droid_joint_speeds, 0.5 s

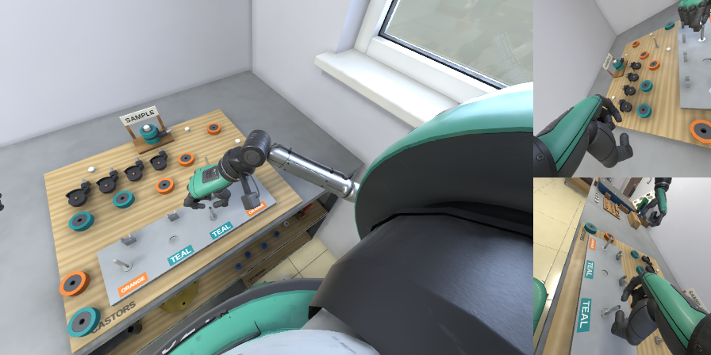R joints 6 37 -23 125 53 -68 -26, 369 -85 76, 4 8 -100, 45 89 9, 9, tips 18 29 107, 19 61 108, 6 44 65, -10 42 57, -22 41 52. L joints 51 65 -48 94 93 -61 -33, 518 288 155, -1 -1 -100, -64 77 0, 12, tips 17 -28 107, 17 -66 108, 7 -44 74, -10 -40 66, -22 -39 59. Torso joints 290. Base. Camera 95 -44 555, 45 -37 -81, -58 -82 5

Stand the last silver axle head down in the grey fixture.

[0.32, -0.15, 0.09, -0.40, -0.06, -0.04, 0.11, 0.88, 0.000, 0.003, -0.001, -0.002, 0.002, -0.001, 0.000, 0.001, 0.012, 0.000, -0.003, 0.010, 0.001, -0.003, 0.009, 0.00, 0.00, 0.00, 0.00, 0.00, 0.00, 0.00, 0.88, 0.000, 0.000, 0.000, 0.000, 0.000, 0.000, 0.000, 0.000, 0.000, 0.000, 0.000, 0.000, 0.000, 0.000, 0.000, -0.001, 0.000, 0.000, 0.000]
